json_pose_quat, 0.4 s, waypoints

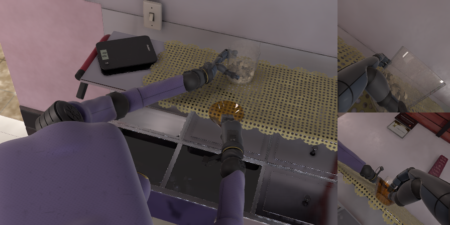R 527 256 1287, 29 71 -64, 25 59 77, 0, tips 17 36 105, 26 49 106, 7 49 106. L 692 541 1265, 94 -33 -11, -33 -94 0, 83, tips 17 25 96, 26 -106 98, 7 -106 98. Camera 44 -616 2379, 22 65 -73, 95 -30 2
{"right": {"position": [0.527, 0.256, 1.287], "rotation": [0.082, 0.176, 0.889, 0.414], "gripper": 0.000, "thumb": [0.017, 0.036, 0.105], "index": [0.026, 0.049, 0.106], "middle": [0.007, 0.049, 0.106]}, "left": {"position": [0.692, 0.541, 1.265], "rotation": [0.112, 0.735, -0.125, 0.657], "gripper": 0.083, "thumb": [0.017, 0.025, 0.096], "index": [0.026, -0.106, 0.098], "middle": [0.007, -0.106, 0.098]}}

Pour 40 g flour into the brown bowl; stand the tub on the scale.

{"right": {"position": [0.527, 0.256, 1.286], "rotation": [0.082, 0.176, 0.889, 0.415], "gripper": 0.001, "thumb": [0.020, 0.053, 0.097], "index": [0.026, 0.036, 0.101], "middle": [0.007, 0.034, 0.097]}, "left": {"position": [0.698, 0.539, 1.265], "rotation": [0.131, 0.732, -0.145, 0.653], "thumb": [0.017, 0.022, 0.098], "index": [0.026, -0.103, 0.099], "middle": [0.007, -0.104, 0.098]}}
